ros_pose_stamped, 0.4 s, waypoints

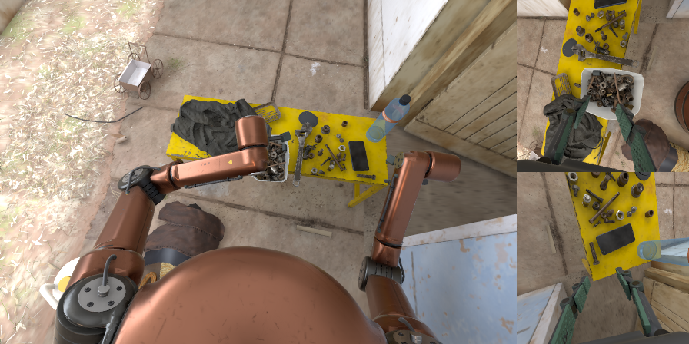R 652 -433 569, 33 -1 -95, 94 5 32, 60. L 638 43 643, 32 -11 -94, -94 3 -33, 60. Camera 249 8 1422, 36 5 -93, 15 -99 0
right_pose: {position: {x: 0.6525, y: -0.4329, z: 0.5692}, orientation: {x: 0.680, y: 0.715, z: 0.109, w: 0.124}}
right_gripper: {position: 0.0600}
left_pose: {position: {x: 0.6381, y: 0.0433, z: 0.6435}, orientation: {x: -0.679, y: 0.713, z: -0.153, w: 0.082}}
left_gripper: {position: 0.0604}

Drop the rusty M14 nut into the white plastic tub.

finished: true
